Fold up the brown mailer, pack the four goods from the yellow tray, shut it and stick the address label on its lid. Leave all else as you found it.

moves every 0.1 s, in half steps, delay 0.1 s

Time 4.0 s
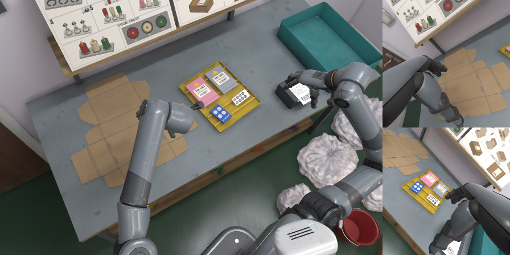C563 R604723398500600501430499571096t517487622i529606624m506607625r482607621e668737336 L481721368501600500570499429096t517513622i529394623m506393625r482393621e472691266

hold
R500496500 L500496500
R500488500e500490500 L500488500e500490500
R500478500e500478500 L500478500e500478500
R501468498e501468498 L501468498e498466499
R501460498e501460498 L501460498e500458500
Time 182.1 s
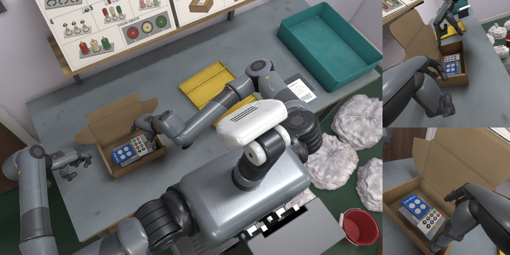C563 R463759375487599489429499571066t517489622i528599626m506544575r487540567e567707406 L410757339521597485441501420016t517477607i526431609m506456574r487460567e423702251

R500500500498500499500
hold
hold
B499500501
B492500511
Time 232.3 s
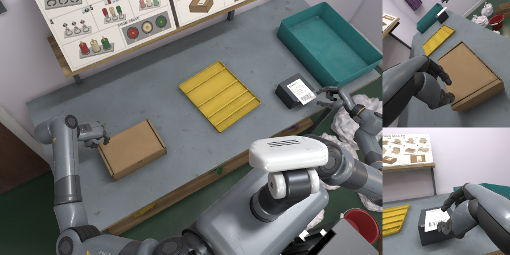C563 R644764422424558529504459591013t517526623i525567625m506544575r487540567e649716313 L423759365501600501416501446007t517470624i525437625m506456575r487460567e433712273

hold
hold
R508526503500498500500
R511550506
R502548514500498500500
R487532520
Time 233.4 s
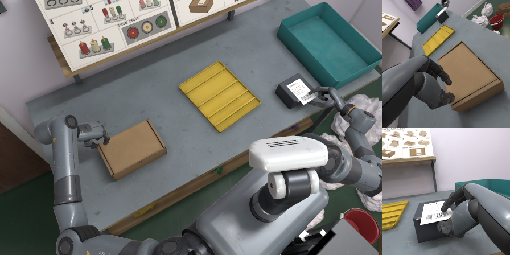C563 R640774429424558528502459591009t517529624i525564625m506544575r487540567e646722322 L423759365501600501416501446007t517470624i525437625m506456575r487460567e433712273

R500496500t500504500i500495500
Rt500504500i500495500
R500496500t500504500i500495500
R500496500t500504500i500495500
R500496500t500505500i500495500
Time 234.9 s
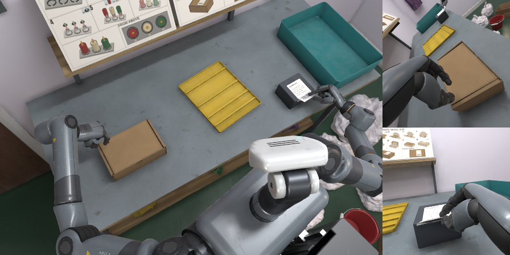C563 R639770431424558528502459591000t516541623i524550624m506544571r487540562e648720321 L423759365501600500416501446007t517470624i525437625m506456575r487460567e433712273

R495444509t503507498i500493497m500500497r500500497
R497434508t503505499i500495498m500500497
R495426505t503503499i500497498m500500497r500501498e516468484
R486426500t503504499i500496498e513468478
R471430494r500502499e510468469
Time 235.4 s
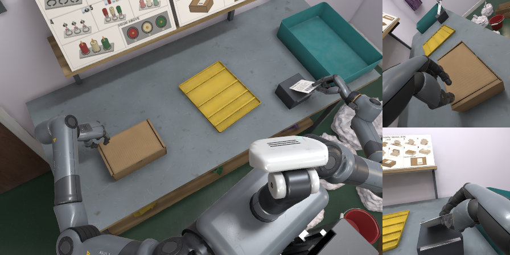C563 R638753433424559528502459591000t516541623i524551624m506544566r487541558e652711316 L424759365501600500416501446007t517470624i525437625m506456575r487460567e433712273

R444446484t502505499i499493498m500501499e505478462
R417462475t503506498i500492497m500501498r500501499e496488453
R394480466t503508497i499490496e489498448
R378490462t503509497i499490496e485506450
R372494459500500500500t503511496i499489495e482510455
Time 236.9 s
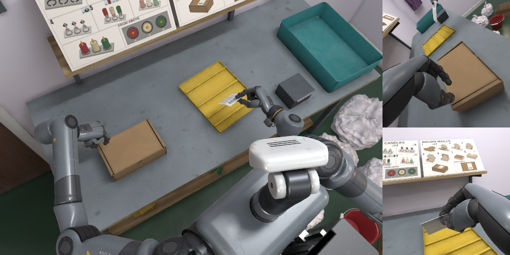C563 R546741403424559529504459591000t516541622i524550624m506545564r486543556e642724304 L423759365501600501416501446007t517470624i525437625m506456575r487460567e433712273

R374506459502500500500e451572552
R373508457e433578548
R373508457500498502500e418576539
R371510456e405570532
R373510457500498500500e396560522
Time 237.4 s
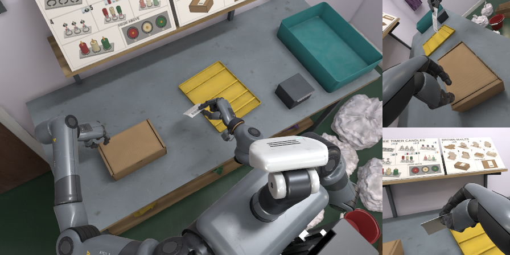C563 R511742392424557530505458591000t516541622i524550624m506545564r486543556e621745315 L423759365501600501416501446007t517470624i525437625m506456575r487460567e433712273

R373508457e393550518
R373508457e401538549
R371508454500498502500e407528589
R373510457502498502500e407516609
R382514460504498503500e405502608
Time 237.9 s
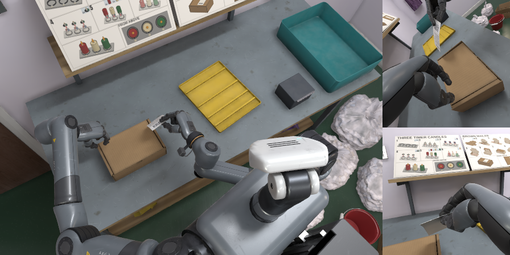C563 R476745380424557531505457590000t516541622i524550624m506545564r486543556e593754332 L423759365501600501416501446007t517470624i525437625m506456575r487460567e433712273

R394518462506498503500t505511496e406490596
R424530468513498508500e435488562
R453540476520498513500e464492529
R480530487515498508500e486496512
R497510496504498503500t505509497i499491496
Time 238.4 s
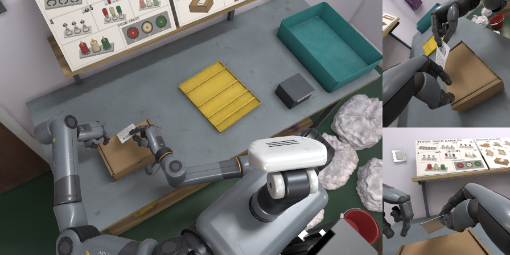C563 R454753372420547537508447584000t516541622i524550624m506545564r486543556e577752347 L423759365501600501416501446007t517470624i525437625m506456575r487460567e433712273

Rt505507498i499492497
Rt504503499i499496498
R500502500m500500501r500500501 L502502502
R502510500502500500500r500500502 L515506512
R506520501504500503500m500499502 L529510526
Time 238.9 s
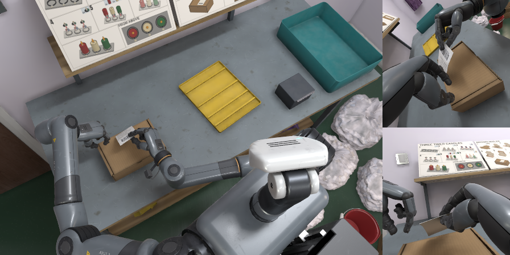C563 R454753372420547537508446584000t516541623i524550624m506545564r486543557e578752347 L424759366501600501416501446007t517470624i525437625m506456575r487460567e433712274

R508526501504500503500 L534510531
R508526499 L536510533
R507524493 L534510531
R506520489496500497500 L534512531
R508518489494500497500 L534512531
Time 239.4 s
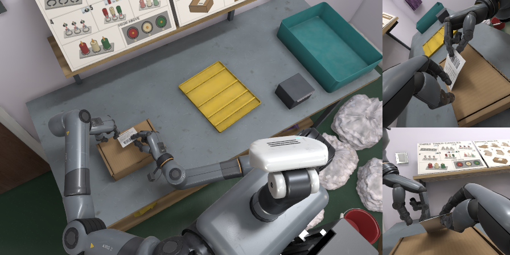C563 R456760371419545538508445583000t517540623i524551624m506544566r487543558e580752347 L433762374501600500416501446007t517470624i525437625m506456575r487460567e436714281

R508516489492500497500 L534512531
R505516491493500495500 L532512529
R503516492491500495500 L531516524
R505518495491500493500 L523532509e507508505
R505514495491500493500 L515544494
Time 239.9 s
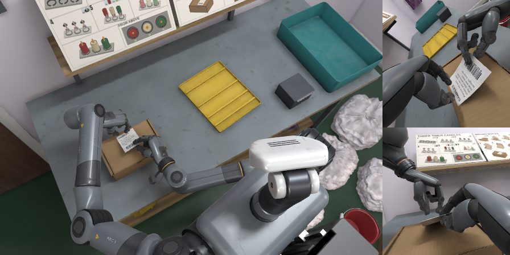C563 R458765368421551534506451587000t517540623i524551624m506544566r487543558e581753344 L442766382501600500416501446007t517470624i525437625m506456575r487460567e439716286

R501508496 L507536491
L504522497
L500514498
L500516498
R500500500 L500518498
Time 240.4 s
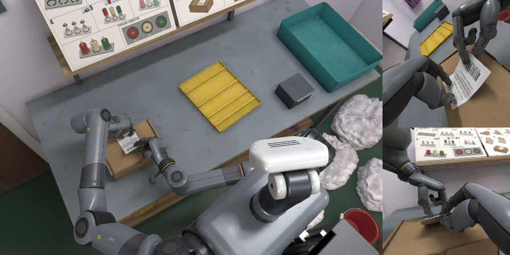C563 R458767368422554532505454589000t517540623i524551624m506544566r487543558e581753343 L443772380500600501416501446007t517470624i525437625m506456575r487460567e440718284

Rt504505499
Rt504506499i499493498m500501499
Rt504507498i499492497r500500499
Rt503506498i499493497
R498502502t501502499i500498499m500499500
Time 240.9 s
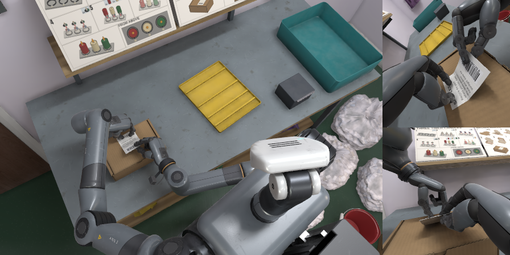C563 R458766368422554533505454589000t517541623i524551625m506545565r487543558e581753343 L444772380500600501416500446007t517470624i525437625m506456575r487460567e440718285

Rt500499500i500501500m500499501r500500501
R500504502t500498500i500502500r500500501
Rt500497500i500502500
R500504502t500497500i500503500
R498504502t501493500i501507500m500500501r500499501 Li500499501
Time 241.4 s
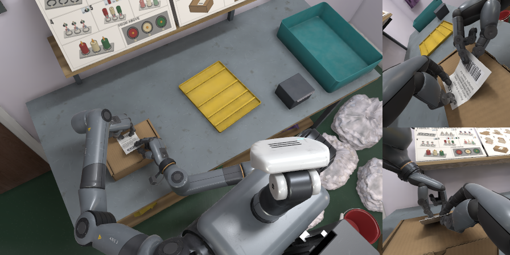C563 R458767368422554532505454589000t516539623i524553624m506544566r487543558e581753343 L444772380500600501416500446007t517471624i525437625m506456575r487460567e440718285

R498504502t501489500i501509500m500500505r500499504
R498504502t501488501m500500506r500498506
Rt502488501m500500506r500499506
R498502498t502490501i500502500m500500505r500499504
R501500492498500500500r500500503 L498518498i500498500
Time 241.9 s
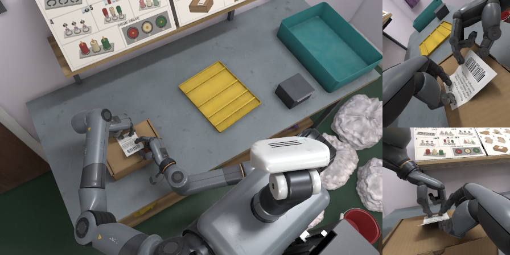C563 R458768368423554533505454588008t516528623i525562624m506544572r487541564e581753343 L444772380500600501416501446007t517471624i525438625m506456575r487460567e440718285

R508498485t502494501 Li500497500
R511494479496500499500t502496501i500501501r500500501
R515494480t501498501 Lt498500500
R517494480496498497500t500502500
R516498488t499506500 Lt497502500
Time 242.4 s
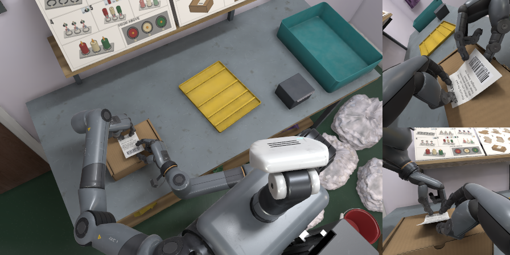C563 R461767364423555532505455589015t518523624i525564625m506544575r487540567e584754340 L444772380500600501416501446006t518469623i525436625m506456575r487460567e440718285

R533490508494500497500t499506500
R553482527493500495500e555496509
R564478535493500495500e565492515
R566476537493500495500e565488511 Lt499499500i500502500m500500499r500500499
R563476539491502495500e563486509 Lt500495499i500506498m500500497r500500497
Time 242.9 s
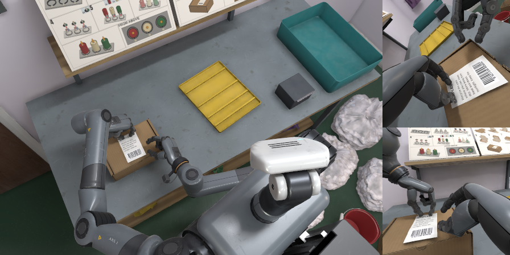C563 R474762367425560528503461592009t517529624i525563625m506544575r487540567e599752342 L444773380500600501416501446007t518470623i525437625m506456575r487460567e440718284

R556480534493502495500 Lt500493499i500507498
R536488521 Lm500500497r500500497
Lt499503501i501496502m500500502r500500502
R499502504500500500500
Lt498505501
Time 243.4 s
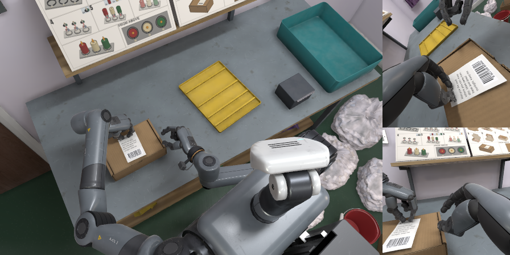C563 R484759372426563526502464593008t517529624i525563625m506544575r487540567e607750343 L443773380500600501416500446001t518467623i524442623m506456572r487460564e440718284

R499500506t500499500i500502500 Li500496501
R512496518t500493500i501507500 L500516502t498505501
R528492532t500488500i501512500 Li501495501
R535490537t500483500i502516500 L505518493
R535488539t500485500i502515500 L513518482t497504501i500495501
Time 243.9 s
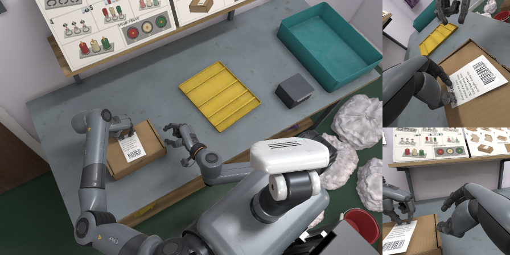C563 R489757377426563526502464593020t517521624i526572625m506544575r487540567e612747344 L444772380500600501416500446006t518470623i525439625m506456575r487459567e440718284

R535488539t500490499e538476519 L516518470
R536488535e538474519 L517518466
R536486535e536474515 L517520464t503502501i500497500
R535488537 L517520464t504502501
R535488537 L517520464t505501501i500497501
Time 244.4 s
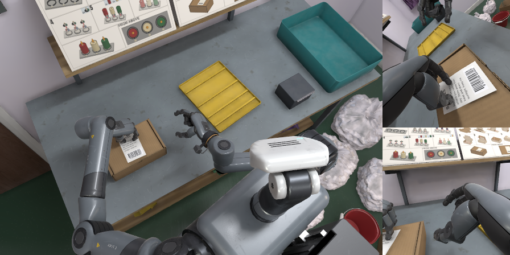C563 R499753387426563525502464593039t517509623i527584625m506544575r487540567e623740349 L448772374500600502416501446009t513472624i525436624m506456575r487459567e439721275

R532488532 L517520464t506500501
R519494521 L519520464t507500501
R507498507 L519520466t507500501i500500501
R500500502 L519520464
L519520464496500497500t506500501i500501500
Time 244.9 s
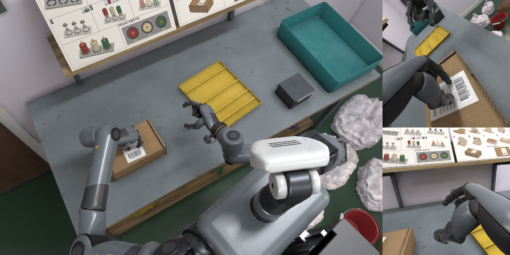C563 R505751392426563525502464593039t517509623i527584625m506544575r487540567e628737349 L452773367499600502416501446009t516471624i525435626m506456575r487459567e438723267

L517520464t502499500
L514520468t499500499i500497500
L509518477t498506499i501490500
Lt499510499i501487500
L501516496t500512499i501486500
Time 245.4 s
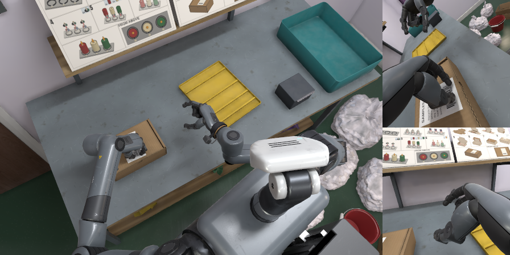C563 R505751392426563525502464593039t517509623i527584625m506544575r487540567e628737349 L456773361500600501416501445007t518471624i525437624m506456575r487459567e438723262

L498516500t500513500i501487501
L491514509t500512501i501489501
L483514520t499506501i501492501
L478514527t499496500i500503500m500500499r500500499
L478514529t498487499i499513499m500500497r500500497
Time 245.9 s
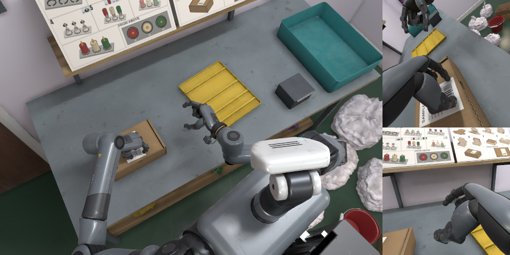C563 R505751392426562526502464593039t517509623i527584625m506544575r487540567e628737349 L455773363501600500416501446023t520479622i526423624m506456575r487459567e438723266

L480514530t497485499i498517498
L476514529t498487498i499517497m500500497r500500497
L470514528t499492498i499516496m500500497r500500497
L472514529t499497499i499510497m500500497r500500497
L474512529t500503501i500504500m500500497r500500497
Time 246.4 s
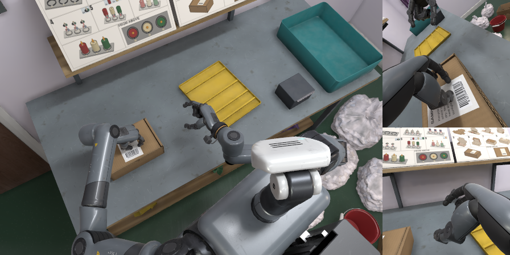C563 R505751392426563526502464593039t517509623i527584625m506544575r487540567e628737349 L451773371502600500416502446003t518464620i525433623m506456570r487459562e439722275

L476510527t499507502i500500501m500500497r500500497
L478510527t498509502i500497501m500500497
L476510529t498509502i500496501r500499498
L478510529t498508502i500495501m500500499r500499500
L480512526t497512502m500501508r500501508
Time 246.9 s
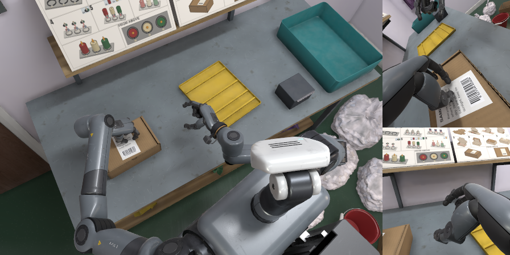C563 R505751392426563526502464593039t517509623i527584625m506544575r487540567e628737349 L446773378501600500416501446007t519468621i525433624m506456566r487459559e440719283

L488512517t497513502i500496501m500501508
Lt496514502i500496501m500500507
Lt495513502m500499503
Lt495513502
Lt495513502i500497501
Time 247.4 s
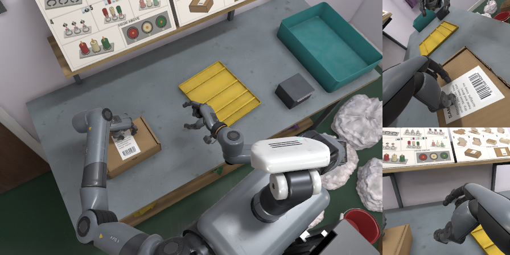C563 R505751392426563526502464593039t517509623i527584625m506544575r487540567e628737349 L444773381501600500416501446015t519474623i526429625m506456575r487460567e441718286

Lt495513502
R496502503 Lt495513501i500500501
R494502503 Lt495512501i500501500
Lt495512501
Li500502499
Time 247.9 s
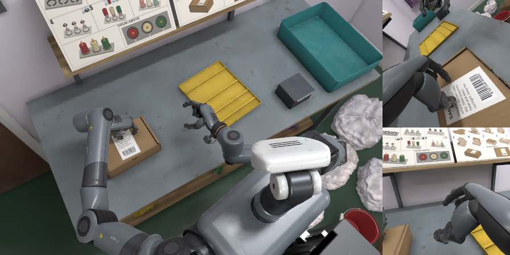C563 R504751392426562526502464593039t517509623i527584625m506544575r487540567e627737349 L445773381500600500416500446021t517480624i526427626m506456575r487460567e441718286

R496502501
hold
L490506497t496515499i501495500
L490488497t496522498i501489500
L491470493500498498500t498521497i501488500
L486460482498496498500t503504500e483484478
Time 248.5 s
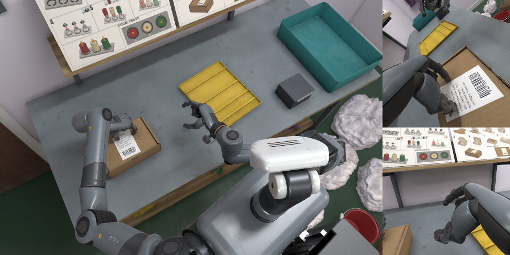C563 R504752393426563525502464593039t517509623i527584625m506544575r487540567e627737350 L443771381500600500416500445040t513495623i526422625m506456575r487460567e440718284

L475462462497492496500t504494501e477484465
L459468444495486493500t503490501
L449476431491482491500t502493500
L443476426489480488500
L443476426489480490500
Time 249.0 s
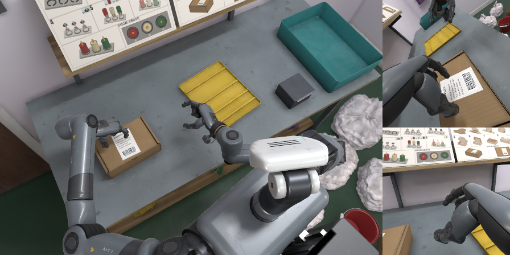C563 R504751393426563525502464593039t517509623i527584625m506544575r487540567e627737350 L435763369505600496422501437040t516493623i527416625m506456575r487460567e435715274

L445476426489482490500
L444476424489482490500
L444476424491480491500
L444476424491480491500
L444478424489480490500
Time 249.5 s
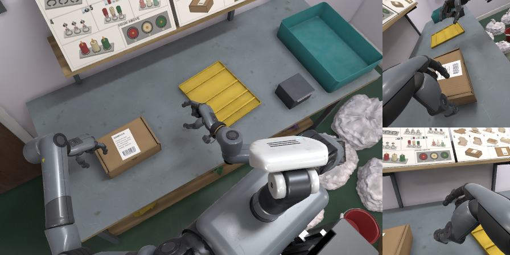C563 R504751393426563525502464593039t517509623i527584625m506544575r487540567e627737349 L418755346516598489437501422038t517491623i527416625m506456575r487460567e431710254

L457482444491486493500
L479492473
hold
hold
hold
